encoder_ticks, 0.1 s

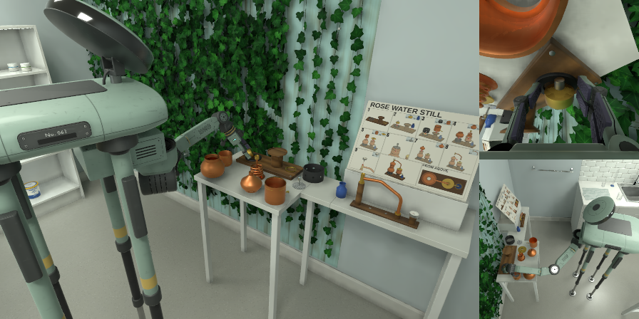R joints -68 75 67 61 91 76 -133, 847 351 47, 49 -30 -82, 55 83 3, 64. Torso joints 592. Base. Camera -50 -824 724, 52 73 -44, 81 -59 -2
1275,2897,2805,2742,3085,2918,540,64,592,0,0,2048

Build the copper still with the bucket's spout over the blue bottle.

1275,2897,2805,2741,3085,2918,540,43,592,0,0,2048
